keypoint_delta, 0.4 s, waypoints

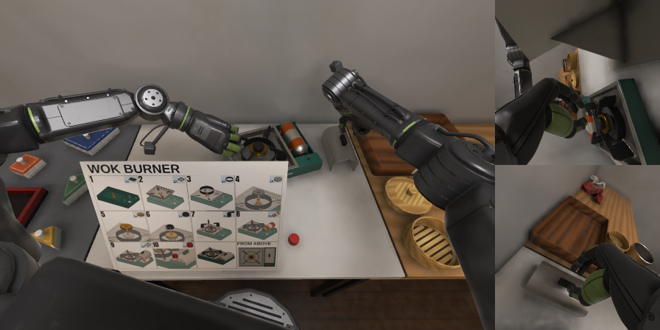R 324 486 507, 1 98 18, 100 -1 1, 24, tips 15 28 124, 24 67 125, 6 67 125, -10 40 65, -22 39 59. L -41 444 405, 51 71 49, -70 2 71, 16, tips 15 -31 124, 23 -63 125, 6 -62 125, -10 -41 66, -21 -39 60. Base. Head 15 53. Camera 612, 0 80 60, 100 0 0

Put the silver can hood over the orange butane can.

R499507501496499501505499501t499497500i500501500m500501500r500500501l500500500 L500500500504500497498500503t500500500i500499500m500500500r500500500l501500500 B500500500
